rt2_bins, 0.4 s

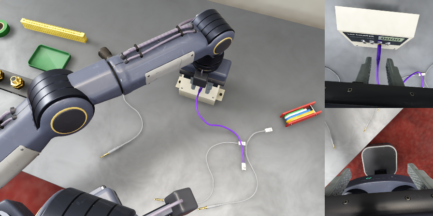R 377 -19 319, 0 0 -100, 0 -100 0, 110. L 693 224 105, 0 0 -100, 63 -78 -1, 28. Camera 437 -50 787, 18 37 -91, 86 -51 -4

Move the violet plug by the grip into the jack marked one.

0 128 128 128 128 128 128 0 131 130 112 128 127 126 199
